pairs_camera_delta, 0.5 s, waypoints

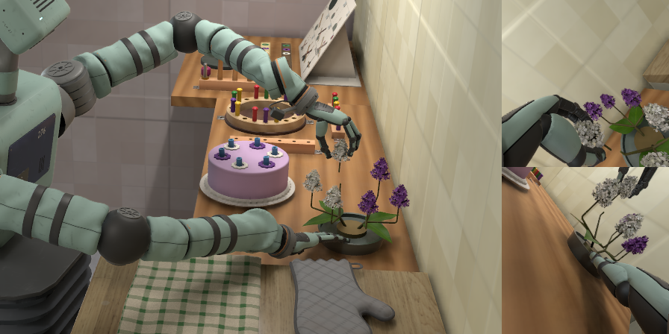R 124 205 1694, 26 79 56, 80 -50 32, 25, tips 47 87 62, 23 121 80, 4 129 85. L 187 -32 1742, 24 91 34, -94 14 30, 33, tips 12 -14 104, 20 -59 105, 6 -59 105. Base. Camera 857, 4 -91 -41

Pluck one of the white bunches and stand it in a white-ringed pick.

R: position x=-2 y=+2 z=+0 rotation rx=+0.1 ry=-0.3 rz=+0.8 grip=-2 thumb thumb_x=+0 thumb_y=+0 thumb_z=+0 index index_x=-1 index_y=-2 index_z=+2 middle middle_x=+0 middle_y=-5 middle_z=+5 | L: position x=-70 y=-44 z=+57 rotation rx=+0.4 ry=+0.0 rz=+0.6 grip=-14 thumb thumb_x=+0 thumb_y=-13 thumb_z=-2 index index_x=-1 index_y=+7 index_z=-2 middle middle_x=+0 middle_y=+6 middle_z=-2 | base forward=+0 left=+0 turn_left=+0.0
